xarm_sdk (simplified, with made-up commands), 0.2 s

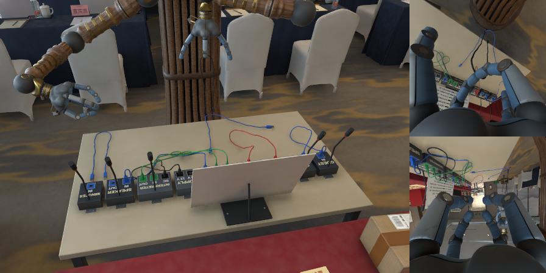R 530 -527 254, 10 90 -42, -59 40 70, 37, tips 0 -28 179, 29 0 179, 0 29 179, -29 0 179. L 382 -4 383, 0 0 -100, -97 24 0, 0, tips 0 6 162, 116 0 177, 0 -8 162, -115 0 177. Base. Camera 1774 -275 965, -79 15 -60, 19 98 0
right.set_servo_cartesian([529.6, -527.0, 253.7, 121.1, 34.9, -167.5])
right.set_gripper_position(162)
right.move_thumb(0.0, -28.2, 178.8)
right.move_index(28.6, 0.1, 178.5)
right.move_middle(0.4, 28.6, 178.9)
right.move_ring(-28.5, 0.2, 178.6)
left.set_servo_cartesian([382.2, -4.0, 382.8, -180.0, -0.1, -103.6])
left.set_gripper_position(0)
left.move_thumb(0.0, 6.3, 161.8)
left.move_index(115.6, -0.1, 177.4)
left.move_middle(-0.1, -7.6, 161.8)
left.move_ring(-115.4, -0.3, 177.1)
base.move(0.0, 0.0, 0.0)

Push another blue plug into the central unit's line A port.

right.set_gripper_position(163)
right.move_thumb(0.0, -29.0, 178.1)
right.move_index(29.1, 0.1, 178.2)
right.move_middle(0.4, 28.9, 179.0)
right.move_ring(-28.0, 0.3, 178.6)
left.set_servo_cartesian([382.2, -4.1, 382.9, -180.0, -0.1, -103.6])
left.move_thumb(0.0, -5.6, 152.3)
left.move_index(115.5, -0.1, 177.5)
left.move_middle(-0.4, 10.8, 146.3)
left.move_ring(-115.1, -0.3, 177.2)
base.move(0.0, -0.1, 0.0)
